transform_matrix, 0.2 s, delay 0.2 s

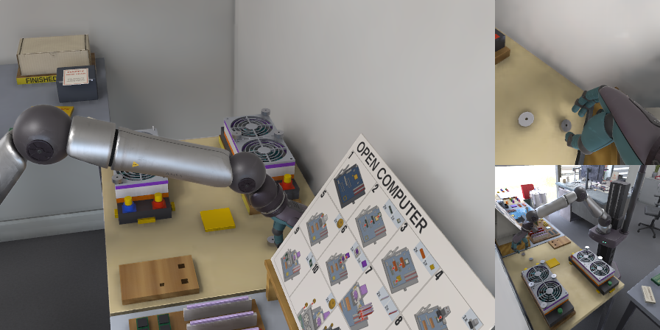R 734 -207 52, 0 0 -100, 98 -22 0, 36, tips 15 21 124, 24 72 125, 6 72 125, -10 40 66, -21 39 60. Base. Camera 245 -1001 848, 36 76 -54, 91 -41 2
matrix: 0.217 0.976 -0.004 0.734 0.976 -0.217 -0.002 -0.207 -0.002 -0.003 -1.000 0.052; gripper: 0.036; thumb: 0.015 0.021 0.124; index: 0.024 0.072 0.125; middle: 0.006 0.072 0.125; ring: -0.010 0.040 0.066; little: -0.021 0.039 0.060
base: 0.000 0.000 0.000

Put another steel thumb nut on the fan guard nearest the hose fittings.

matrix: 0.209 0.978 0.004 0.734 0.978 -0.209 0.002 -0.207 0.003 0.003 -1.000 0.026; gripper: 0.027; thumb: 0.015 0.031 0.123; index: 0.024 0.070 0.125; middle: 0.006 0.069 0.124; ring: -0.010 0.040 0.065; little: -0.021 0.039 0.058
